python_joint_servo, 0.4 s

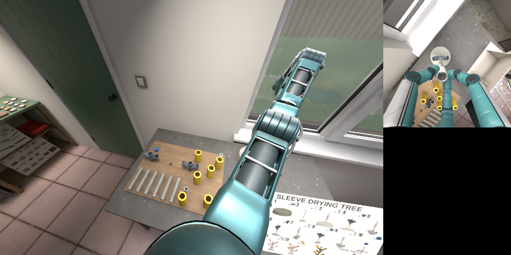R joints 29 90 32 13 -80 143, 669 -334 447, 5 -24 -97, -100 -9 -3, 12, tips 0 -27 157, 7 4 152, -8 4 152. Torso joints 691. Base. Head 8 43. Camera 112 11 791, 72 10 -68, 14 -99 0
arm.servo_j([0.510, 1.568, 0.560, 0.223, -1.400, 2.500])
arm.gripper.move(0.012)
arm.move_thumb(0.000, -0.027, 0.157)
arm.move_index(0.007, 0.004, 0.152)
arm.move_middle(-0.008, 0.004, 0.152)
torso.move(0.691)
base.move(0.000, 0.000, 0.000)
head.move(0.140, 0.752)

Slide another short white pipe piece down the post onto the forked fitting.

arm.servo_j([0.497, 1.463, 0.755, 0.193, -1.449, 2.505])
arm.gripper.move(0.000)
arm.move_thumb(0.000, -0.015, 0.153)
arm.move_index(0.000, 0.000, 0.148)
arm.move_middle(0.001, 0.000, 0.147)
head.move(0.142, 0.753)
